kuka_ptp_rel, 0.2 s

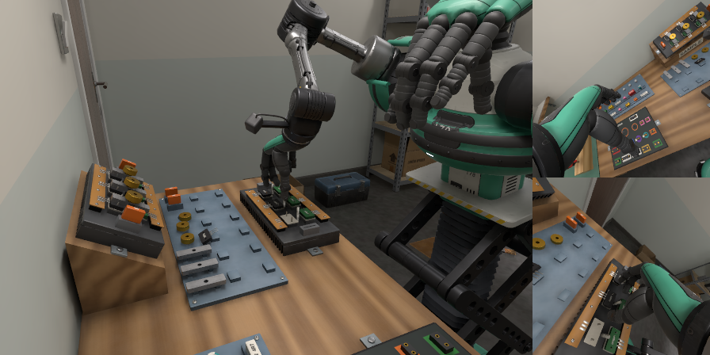R joints 128 20 -123 104 101 -99 161, 448 -128 84, 0 -1 -100, 3 -100 1, 50, tips 15 10 126, 22 86 127, 6 63 118, -10 40 66, -21 39 60. L joints 127 71 -79 121 90 -95 50, 432 243 319, 0 0 -100, -100 0 0, 96, tips 15 12 123, 21 -106 124, 4 -106 125, -13 -107 122, -28 -104 102. Torso joints 223. Base. Camera 736 500 387, -36 -85 -38, -92 39 0

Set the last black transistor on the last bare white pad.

R: GRIP(68.0)
R: SET_thumb({thumb_x 0.4, thumb_y -11.7, thumb_z -2.1})
R: SET_index({index_x -2.9, index_y 10.0, index_z -2.9})
R: SET_middle({middle_x 0.7, middle_y -8.9, middle_z -26.8})
